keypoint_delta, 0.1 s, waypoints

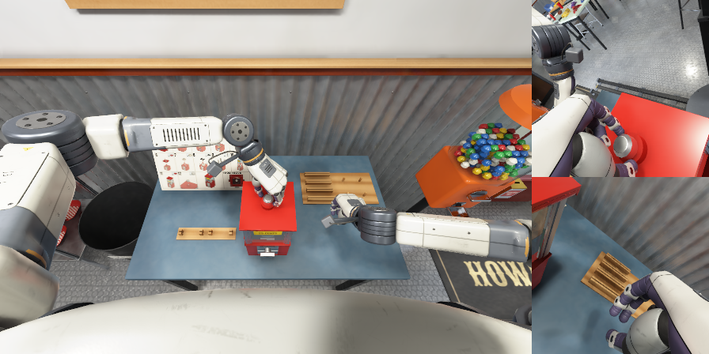R 229 642 279, -1 100 0, 0 0 100, 15, tips 15 32 124, 23 62 126, 6 62 126, -10 40 66, -21 39 60. L 7 539 290, -1 100 0, -82 -1 58, 20, tips 15 -22 124, 15 -72 126, 6 -43 74, -10 -40 66, -22 -39 60. Base. Head 0 56. Camera 864, 0 83 56, 100 0 0

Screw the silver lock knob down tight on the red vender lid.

R499500498500501507500500498t500501500i500500500m500499500r500500500l500500500 L499500500492501484514500514t500500500i500500500m500500500r500500499l501500500 B500500500 E500500
